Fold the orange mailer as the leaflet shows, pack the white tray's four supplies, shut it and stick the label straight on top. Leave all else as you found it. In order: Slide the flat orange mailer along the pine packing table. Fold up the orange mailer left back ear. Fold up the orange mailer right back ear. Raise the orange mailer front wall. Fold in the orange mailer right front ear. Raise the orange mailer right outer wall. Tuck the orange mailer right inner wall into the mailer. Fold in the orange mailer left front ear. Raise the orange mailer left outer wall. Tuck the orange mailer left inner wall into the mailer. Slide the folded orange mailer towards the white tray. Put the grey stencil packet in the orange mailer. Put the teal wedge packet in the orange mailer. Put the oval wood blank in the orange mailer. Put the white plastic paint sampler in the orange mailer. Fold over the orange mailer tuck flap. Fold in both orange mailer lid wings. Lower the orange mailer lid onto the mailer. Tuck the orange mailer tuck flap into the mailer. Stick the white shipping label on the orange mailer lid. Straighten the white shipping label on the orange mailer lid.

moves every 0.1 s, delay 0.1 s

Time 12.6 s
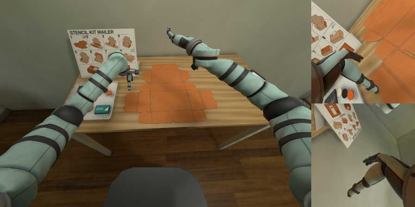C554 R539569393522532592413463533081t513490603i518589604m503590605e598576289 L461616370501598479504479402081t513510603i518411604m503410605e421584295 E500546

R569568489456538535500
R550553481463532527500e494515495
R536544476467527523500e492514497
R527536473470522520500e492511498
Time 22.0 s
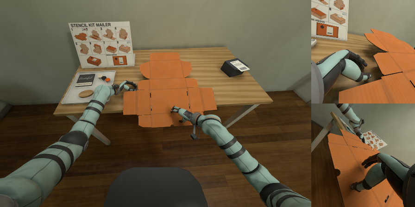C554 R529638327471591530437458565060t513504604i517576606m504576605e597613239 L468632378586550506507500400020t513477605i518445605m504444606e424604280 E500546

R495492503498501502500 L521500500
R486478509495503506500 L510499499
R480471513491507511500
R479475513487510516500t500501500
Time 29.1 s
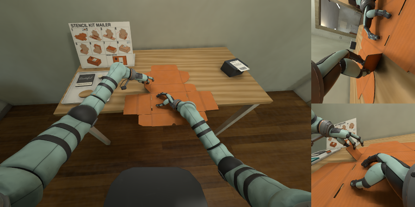C554 R503634353416553509505491599054t517508605i518574606m508575604e570617259 L484624383519588544402519504022t515467605i521455602m503411607e433586298 E500546

Lt498477490m500484495
L499501498t496478491m500485494
hold
L500500497499500501500
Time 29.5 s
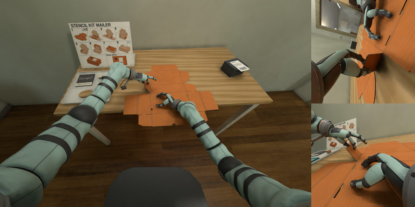C554 R503634353416553509505491599054t517508605i518574606m508575604e570617259 L484624383519588544402520503030t515467605i522455602m503393601e433586297 E500546

L505495494499499504500
L510490491500498506500
L512487485499498506500
L513486480497498506500
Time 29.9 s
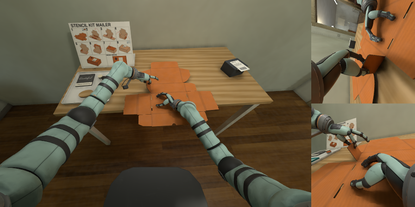C554 R503634353416553509505491599054t517507605i518574606m508575604e570617259 L487621380511589544401513500029t512465605i523455602m503391600e431587296 E500546

L511488476496498505500
L507491475495499504500
L505494475494500502500
L503498475493501500500
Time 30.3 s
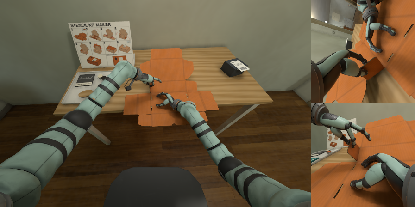C554 R503634353416553509505491599055t517507605i518574606m508574604e570617259 L490618370504592538400507496029t507464604i523455602m503391600e427590293 E500546

L503501475492501500500t502501499m500486490
L503504476492501500500t504506500
L502509478492501499500t505510501m500487490
L501512481493501499500t508505500m500493494
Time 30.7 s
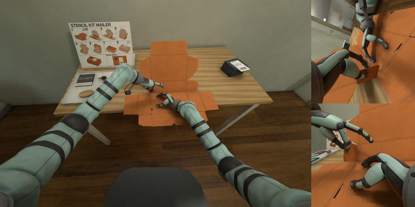C554 R503634353416553509505491599055t517507605i518574606m508575604e570617259 L491620360505596528400507495041t507474605i519464597m503378591e424592291 E500546

L500512488495501498500t509493498i498505497m500495496
R502504498 L499511496497501497500i499502498
R515495495 L499510499497501499500m500497497
R531486492 L499508499497500503500
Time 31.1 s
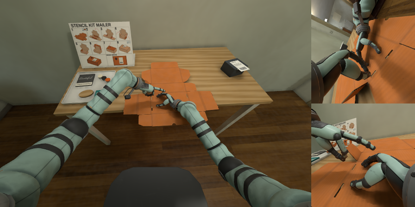C554 R506634352416554509505492600058t515505605i518575606m506576605e573617258 L491626356508597522400509496040t513473604i517467595m503373587e424595289 E500546

R545480493498499499500 L501507498498499506500
R554481496498498498500i500501500m499500500 L502508497498498508500
R558486500498497497500 L501509498498498509500
R558489504498496497500e538479505 L500510499498498509500
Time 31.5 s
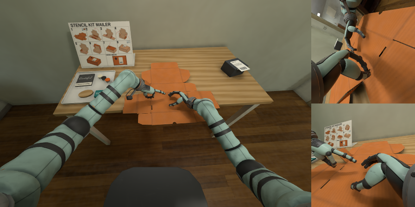C554 R528627350418557505503494600059t513503605i518575606m504575605e590612256 L491630356497598519400498494041t514473604i517467595m503372585e426593290 E500546

R557492509498497497500e530480507 L500510500498498509500
R556495512498497497500e523480509 L500509499498498509500
R557496512498497497500 L500504499499498512500
R556496512498497497500 L500500498499498515500
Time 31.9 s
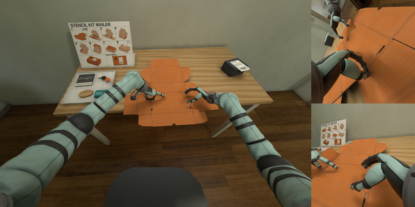C554 R554625355420560500498497600059t513503605i518575606m503575605e602603259 L490634356481597516402482491041t513472604i517466595m503372585e430591293 E500546

R556497512498497497500 L501498498499497517500
R552497512498498497500 L502497499499497518500
R531498507499499498500 L502500499498497518500m501503504
R510499503 L502504499498497518500m503504506
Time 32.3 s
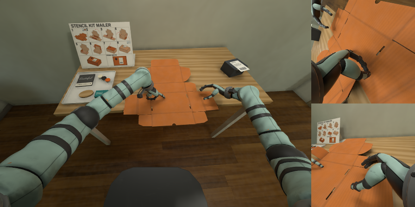C554 R574624360422562495494500600059t513503605i518575606m503575605e606596266 L491632356459590514409460487044t514472604i517466595m502366578e437585298 E500546

L501506500499498513500m505504506
L500508500499499509500m506506508
Lm508510513
Lm509511513
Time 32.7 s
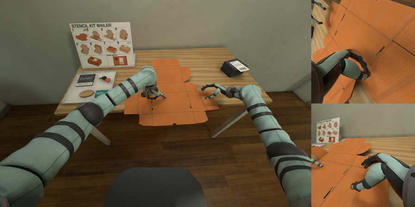C554 R575624360422563496494500600059t513503605i518575606m503575605e606596267 L491631357453587514412455485045t514472604i517466595m503364575e440584300 E500546

Lm509511513
Lm509511513
Lm508511513
L499509498497500508500
R500500501 Lm506510512
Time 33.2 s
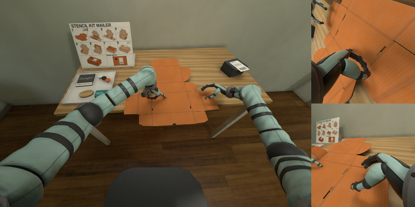C554 R575624360422563496494500600059t513503605i518575606m503575605e606596267 L491631357454588514412456485044t514472604i517466595m505365576e439584299 E500546

R501501502 Lm505510512
hold
Lm504509511
Lm503508511
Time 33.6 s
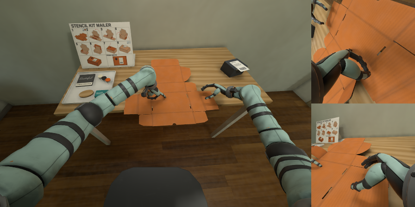C554 R575625361422563496494500600059t513503605i518575606m503575605e605596267 L491631357454588513412456485044t514472604i517466595m504365576e439584299 E500546

Lm503507510
L501509499497500512500m503506509
L504508499497500518500m503507510
L504509499497500519500m503509512
L502510499497500515500m505510514
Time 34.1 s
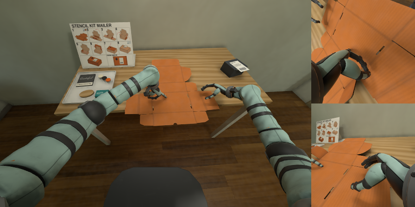C554 R575625361423563496494500600059t513503605i518575606m503575605e606596268 L492630357446583513416448485046t514472604i517466595m502362571e444582301 E500546

Lm508510514
L500513500m510510514
Lm512510514
Lm512510514
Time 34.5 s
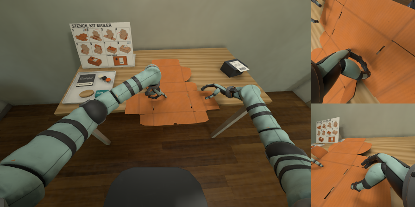C554 R575625361423563496494500600059t513503605i518575606m503575605e606596268 L493630357446583514416448485046t514472604i517466595m503362572e444581301 E500546

R501500501 Lm512510514
L503512498496500515500
L506511498496500522500
L507511498496500523500m510510514
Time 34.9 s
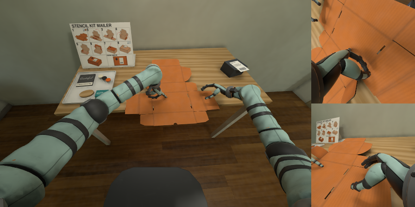C554 R575624361423563496494500600059t513503605i518575606m503575605e606596268 L493629358441580513419443484046t514472604i517466595m505362571e449579302 E500546

L502501502500500500500m509510514
Lm509510514
hold
hold
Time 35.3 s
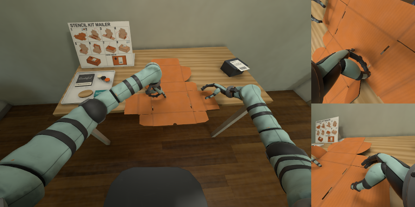C554 R575625360422563495494500600059t513503605i518575606m503575605e605596266 L493628357446583514416448483043t514472604i517466595m513368581e444580300 E500546

hold
R477499495501501501500 L497487497502504495500t499504500i502494504m496524520
R454501492501502502500 L493470499506508484500i501478510m493552525
R445499490502502502500 L489462502508509480500t499504500m492549518
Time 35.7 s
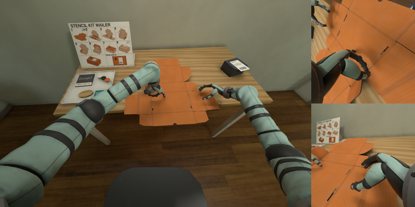C554 R564625358422562497496499600059t513503605i518575606m503575605e603599263 L492622357456587521410458486037t513474604i519461599m508389599e436582299 E500546

R445498489502502502500 L486465506508509478500
R446499488502503503500 L483478516508509477500m499513500
R447500489502503503500 L479492527508509477500m499510500
R447501490502502503500e476517498 L477500532508508476500m500512500
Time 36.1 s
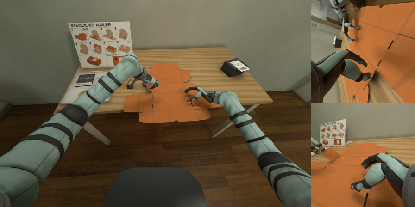C554 R541625354419559502500496600059t513503605i518575606m503575605e598606260 L487613365491593535400492496030t513477604i518445605m504423605e424585296 E500546

R447501490501502503500e471518498 L478503531509507478500m500512500
R446500490501502503500e468518498 L485502519506504486500m500512500
R447501490502502502500e464517498 L494500505503501495500t500502500m500512500
R449507494502502502500 Lt500498500i500502500m500499500
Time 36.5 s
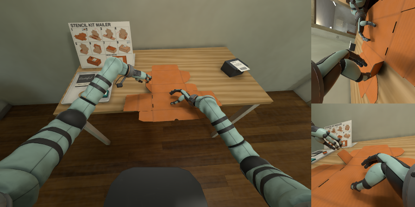C554 R518626350417556506503494600059t513503605i518575606m503575605e585614258 L482614374513590542401513503023t513477604i518445605m503438605e423588293 E500546

R454513499502502502500 L500498499t501488497i499508498m500500499
R472515501 Lt500499500i500499500m500504500
R491515500 Lt500497499i500502499m500505499
R500514499500501501500 Lt501492497i500505498m500507499
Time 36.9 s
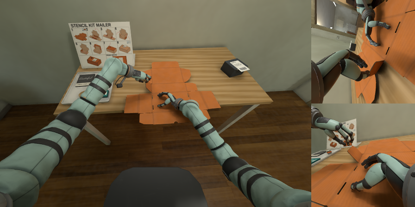C554 R505632351416554509505492600059t513503605i518575606m503575605e574617258 L482614374513589543401513503016t513473604i518447605m504441605e424588293 E500546

R501512498 Lt500504501i500497501m500503500
R501509498m499501500 Li500496501
Rt498499500
Rm497499501
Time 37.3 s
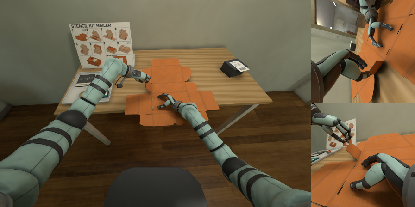C554 R505635352416553510506491599059t516505605i518575606m507577605e574617259 L482614375513589543401513503018t513475604i518445605m504444605e423588294 E500546

Rt496498500 Lt500502500
Rt495498500m496499501
Rt494498500
Rt493498499m495500501 L501504502
Rt492497499m494500501 L503514506
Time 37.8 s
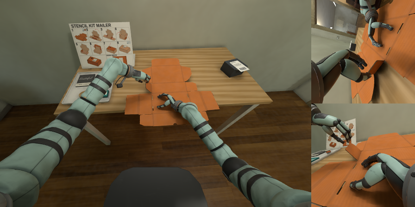C554 R505634352416553510506491599059t516504605i518575606m507576605e574617259 L482614375513589543401513503020t513477604i518445605m504444605e424588294 E500546

L506520510
Rt492497499m494499501 L508520511
Rt491497499m494499501 L507515508
Rm493500501 L503506504
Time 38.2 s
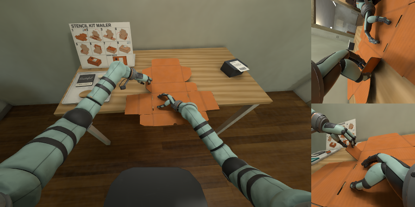C554 R505634352416553510506491599059t515504605i518575606m506575605e574617259 L485622379514589543401514503020t513477604i518445605m504444605e431588296 E500546

R500507499t491497499m493500501
Rt491497499m493500501 L500499500500500500500
Rt491497499m493500501
Rt491497499m492499501
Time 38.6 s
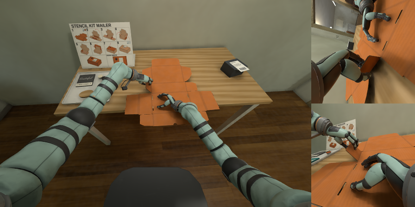C554 R505634352415552511506490599059t514503604i518575606m504575605e574617259 L485623380513589543401513503020t513477604i518445605m504444605e431587297 E500546

Rt490497499
Lt501495500i500506500m500493500
Rm493500501 Lt502486499i500514495m500489501
Rm493500501 Lt502486499i500514495m500485503
Li499514494m500485502
Lt501490498i499513493m500485501
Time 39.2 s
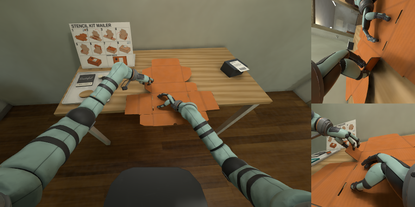C554 R505634352415552511506490599059t513503605i518575606m504575605e574617259 L485623380513589543401514503012t514468604i518454602m503432607e431587297 E500546

Lt501486496m500484500
Lt501481493m500484499
Rt490496498 Lt499479492m500484498
Lt498479491m500484496
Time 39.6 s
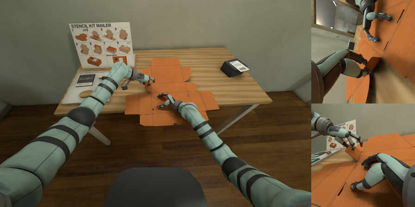C554 R504634352415552511506490599059t513503605i518575606m503575605e574617259 L486623380514589543401514503021t516467605i523455602m503413607e431587297 E500546

Lt497479491m500484495
Lt496479491m500485494
Rm493501501
hold
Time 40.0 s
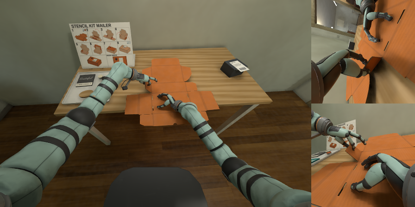C554 R505634352415552511506490599060t513503604i518575606m503575605e574617259 L486623380514589543401515502029t515466605i523454602m503394602e431587297 E500546

L500502498
L506497494500500504500
L512493488499498507500
Rt491497499 L514492484498498507500
